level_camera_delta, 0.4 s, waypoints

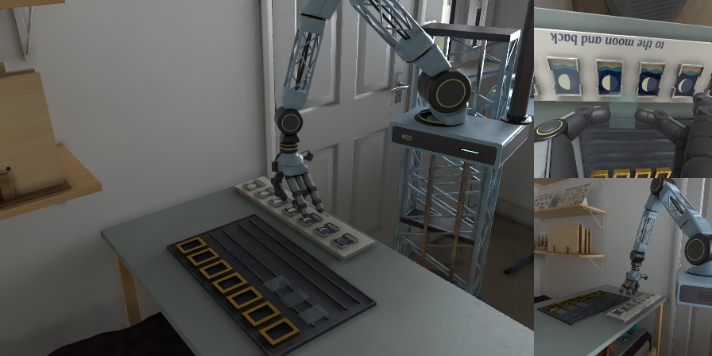R 48 803 1478, 0 99 -10, 59 -8 -81, 36, tips 0 -31 158, 30 116 164, 0 28 160, -30 116 164. Base. Camera 882, -1 43 90, 100 3 0

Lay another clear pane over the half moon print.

R515520543498500499497t500502499i500500499m500499499r500500500 B500500500
